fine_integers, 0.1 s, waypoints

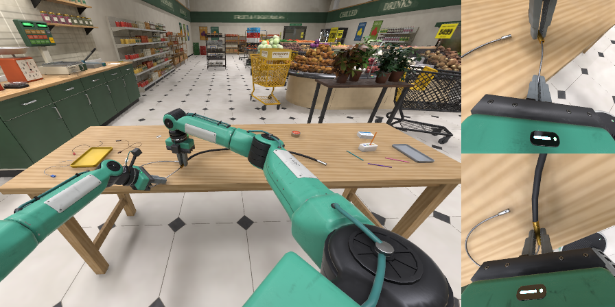R 750 -357 47, 0 -1 -100, -86 -51 0, 11. L 732 -243 22, 2 -78 -62, -100 -2 0, 3. Camera 122 -63 526, 61 -57 -54, -68 -73 0
74987,-35694,4716,27233,-15543,71,1139,73178,-24271,2245,17070,-16710,8278,282

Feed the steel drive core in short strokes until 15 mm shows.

75050,-35718,4756,27254,-15487,71,40,72891,-29603,3440,18976,-16012,8304,43
